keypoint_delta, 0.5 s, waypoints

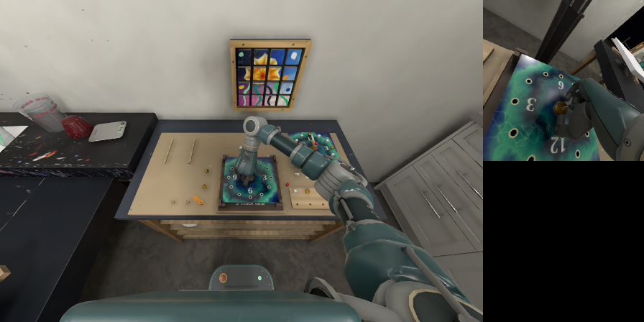R 29 597 345, 0 100 1, -34 1 -94, 18, tips 17 24 107, 17 70 107, 6 43 74, -10 40 66, -21 40 59. Base. Head 0 54. Camera 1454, 0 81 59, 100 0 0

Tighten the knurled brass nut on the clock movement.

R500500500499500496501500505t500501500i500493501m500500500l500500500 B500500500
